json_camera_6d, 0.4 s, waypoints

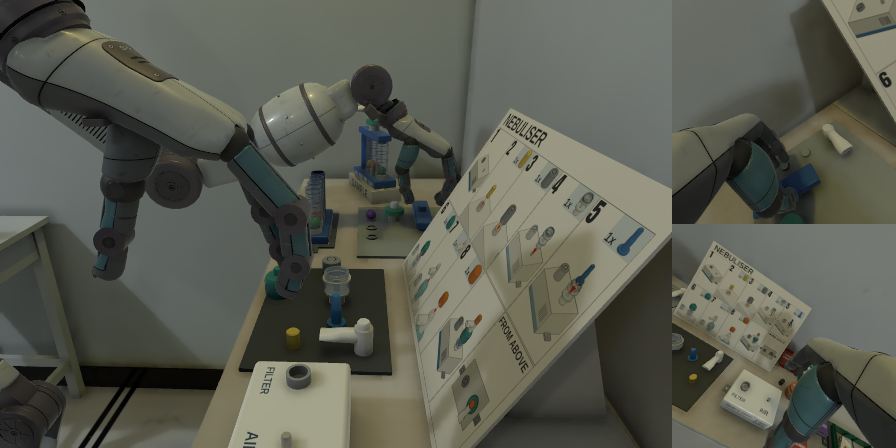R -105 29 356, 2 93 37, 100 2 -8, 119, tips 21 -14 152, 30 130 154, 6 130 155. L 186 -59 976, 2 93 37, -100 -1 7, 42, tips 22 -26 153, 30 -89 154, 6 -89 154. Base. Camera 1187, -2 -93 -38
{"right": {"position": [-0.105, 0.029, 0.356], "rotation": [0.084, -0.375, 0.923, 0.996, 0.016, -0.084], "gripper": 0.119, "thumb": [0.021, -0.014, 0.152], "index": [0.030, 0.130, 0.154], "middle": [0.006, 0.130, 0.155]}, "left": {"position": [0.186, -0.059, 0.976], "rotation": [-0.073, 0.374, -0.924, -0.997, -0.013, 0.073], "gripper": 0.042, "thumb": [0.022, -0.026, 0.153], "index": [0.030, -0.089, 0.154], "middle": [0.006, -0.089, 0.154]}, "base": [0.000, 0.000, 0.000]}

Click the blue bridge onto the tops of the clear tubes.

{"right": {"position": [-0.105, 0.029, 0.356], "rotation": [0.084, -0.375, 0.923, 0.996, 0.016, -0.084], "gripper": 0.119, "thumb": [0.021, -0.014, 0.152], "index": [0.030, 0.130, 0.154], "middle": [0.006, 0.130, 0.155]}, "left": {"position": [0.187, -0.041, 0.984], "rotation": [-0.081, 0.375, -0.923, -0.997, -0.014, 0.082], "gripper": 0.043, "thumb": [0.022, -0.026, 0.153], "index": [0.030, -0.089, 0.154], "middle": [0.006, -0.089, 0.154]}, "base": [0.000, 0.000, 0.000]}
